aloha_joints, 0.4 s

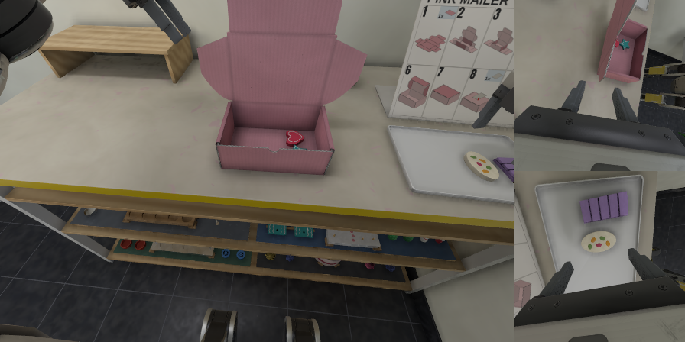R joints 93 64 -86 80 -98 98 -81, 479 -454 88, 1 -14 -99, -100 -10 1, 101. L joints 103 16 -81 11 117 -108 -81, 599 209 225, -5 -57 -82, -100 -3 9, 50. Torso joints 352. Base. Head 5 50. Camera 117 7 371, 64 6 -77, 9 -100 0
[1.801, 0.276, -1.420, 0.197, 2.037, -1.885, -1.410, 0.45, 1.618, 1.125, -1.507, 1.396, -1.709, 1.709, -1.413, 0.92, 0.352, 0.000, 0.000, 0.000, 0.088, 0.872]

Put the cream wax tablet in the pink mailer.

[1.802, 0.271, -1.421, 0.185, 2.036, -1.888, -1.416, 0.45, 1.529, 1.143, -1.525, 1.345, -1.726, 1.600, -1.380, 0.93, 0.352, 0.000, 0.000, 0.000, 0.090, 0.870]
